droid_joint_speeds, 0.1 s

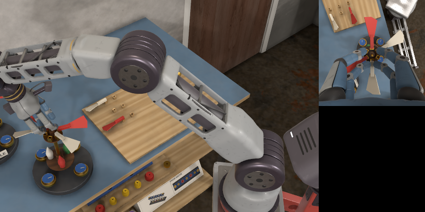R joints 3 42 67 -10 89 -121, 895 -80 1042, -30 -16 -94, -48 88 1, 22, tips 19 -19 147, 18 19 147, -18 10 143, -18 -10 143. Torso joints 390. Camera 484 620 1906, 8 -68 -73, -99 -12 0

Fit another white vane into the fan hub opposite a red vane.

[0.01, 0.04, 0.05, 0.02, -0.08, -0.05, 0.83, 0.000, 0.000, 0.000, 0.000, 0.000, 0.000, 0.000, 0.000, 0.000, 0.000, 0.000, 0.000, 0.000]
